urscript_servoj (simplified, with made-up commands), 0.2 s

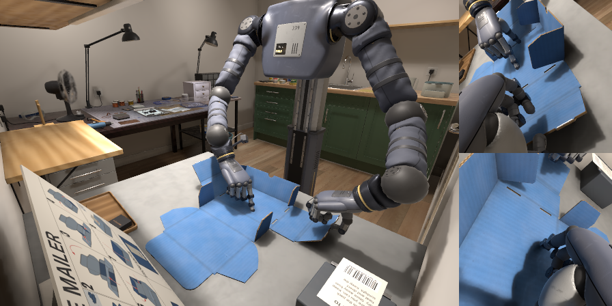R joints 35 3 -61 61 58 -51 -47, 470 100 11, 1 0 -100, 11 99 0, 74, tips 15 -14 122, 15 107 123, 6 43 75, -10 40 66, -22 39 60. L joints 10 36 -3 68 81 -87 -100, 425 356 37, 1 -14 -99, -10 99 -14, 16, tips 17 -24 107, 17 -67 108, 6 -43 74, -10 -40 66, -22 -39 59. Torso joints 843. Base. Camera 932 528 440, -64 -66 -39, -72 69 0
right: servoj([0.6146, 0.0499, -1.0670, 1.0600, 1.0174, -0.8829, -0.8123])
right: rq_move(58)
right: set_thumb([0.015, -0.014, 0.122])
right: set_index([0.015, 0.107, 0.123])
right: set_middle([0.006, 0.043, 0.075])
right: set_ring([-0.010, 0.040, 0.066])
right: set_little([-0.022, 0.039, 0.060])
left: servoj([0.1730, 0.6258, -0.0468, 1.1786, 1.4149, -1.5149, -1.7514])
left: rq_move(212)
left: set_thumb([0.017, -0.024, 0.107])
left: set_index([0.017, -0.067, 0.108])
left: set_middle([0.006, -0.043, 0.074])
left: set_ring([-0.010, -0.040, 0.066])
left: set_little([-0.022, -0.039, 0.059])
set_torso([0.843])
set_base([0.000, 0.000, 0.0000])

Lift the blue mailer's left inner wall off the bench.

right: servoj([0.6059, 0.0304, -1.0621, 0.9826, 1.0558, -0.8524, -0.8842])
right: rq_move(98)
right: set_thumb([0.015, 0.008, 0.127])
right: set_index([0.015, 0.109, 0.121])
right: set_middle([0.006, 0.044, 0.074])
right: set_ring([-0.010, 0.041, 0.066])
right: set_little([-0.021, 0.039, 0.060])
left: servoj([0.1567, 0.6161, -0.0414, 1.3090, 1.4327, -1.5331, -1.6310])
left: rq_move(225)
left: set_thumb([0.018, -0.029, 0.106])
left: set_middle([0.006, -0.044, 0.074])
left: set_little([-0.021, -0.039, 0.058])
set_torso([0.842])
set_base([0.000, 0.000, -0.0009])
